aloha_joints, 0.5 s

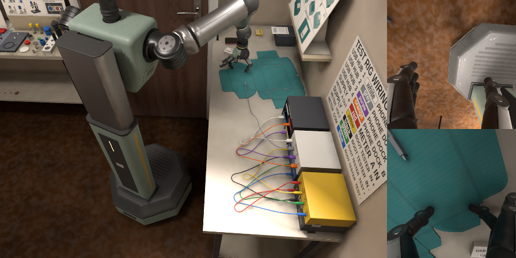R joints -66 146 24 88 -38 21 47, 566 -364 837, 0 0 -100, -9 100 0, 66, tips 0 -43 141, 23 101 130, 0 41 143, -23 101 130. L joints 29 41 -128 90 -3 -41 -150, 98 255 470, 0 0 -100, 0 -100 0, 126, tips 0 76 145, 23 -74 147, 0 -74 147, -23 -74 147. Torso joints 730. Base. Camera -669 -722 1891, 54 29 -79, 45 -89 -2
[0.514, 0.716, -2.233, 1.571, -0.051, -0.720, -2.623, 1.00, 0.000, 0.076, 0.145, 0.023, -0.074, 0.147, 0.000, -0.074, 0.147, -0.023, -0.074, 0.147, -1.156, 2.542, 0.423, 1.543, -0.668, 0.363, 0.827, 0.52, 0.000, -0.043, 0.141, 0.023, 0.101, 0.130, 0.000, 0.041, 0.143, -0.023, 0.101, 0.130, 0.730, 0.000, 0.000, 0.000]

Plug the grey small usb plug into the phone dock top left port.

[0.513, 0.716, -2.234, 1.572, -0.050, -0.722, -2.624, 1.00, 0.000, 0.076, 0.145, 0.023, -0.074, 0.147, 0.000, -0.074, 0.147, -0.023, -0.074, 0.147, -1.050, 2.469, 0.368, 1.644, -0.699, 0.333, 0.641, 0.53, 0.000, -0.043, 0.141, 0.023, 0.103, 0.129, 0.000, 0.041, 0.142, -0.023, 0.103, 0.129, 0.730, 0.000, 0.000, 0.000]
